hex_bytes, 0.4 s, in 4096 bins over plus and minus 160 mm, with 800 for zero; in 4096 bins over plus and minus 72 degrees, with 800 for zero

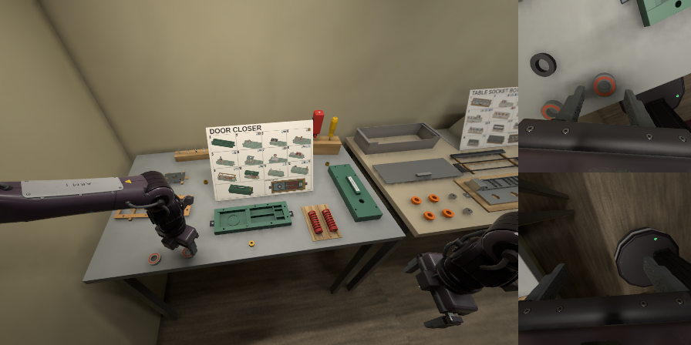R 400 581 152, 0 100 0, -9 0 -100, 110. L -241 647 307, 0 100 0, 93 0 -38, 56. Base. Head -5 44. Camera 694, 0 70 71, 100 0 0

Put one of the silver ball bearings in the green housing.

8008008008008008000008037F891F8008008007DC800800800800800
